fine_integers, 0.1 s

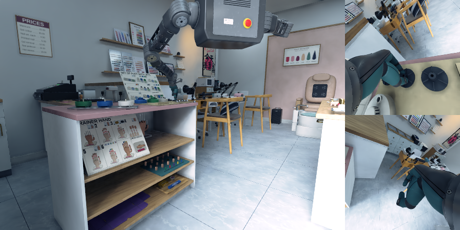R 544 -333 1260, 1 0 -100, 100 -1 1, 11, tips 17 29 107, 17 65 108, 7 44 74, -10 40 66. L 650 104 827, 0 1 -100, -90 43 0, 3, tips 15 -33 124, 16 -58 126, 6 -44 68, -10 -41 60. Base. Camera -900 531 916, 96 -25 -15, -25 -97 0
54409,-33258,125964,22272,22095,74,1060,1709,2891,10700,1742,6511,10802,656,4393,7387,-988,4021,6588,65001,10447,82699,-16774,26513,79,319,1508,-3300,12445,1631,-5848,12575,644,-4390,6768,-993,-4052,6029,0,0,0

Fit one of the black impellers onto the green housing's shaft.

54397,-33260,125954,22271,22095,73,1076,1724,2835,10680,1788,6485,10825,654,4352,7346,-991,4032,6532,64993,10546,84193,-16832,26477,76,0,1601,-4239,12203,1759,-4919,12282,649,-4386,6507,-994,-4100,5861,2,-4,-1
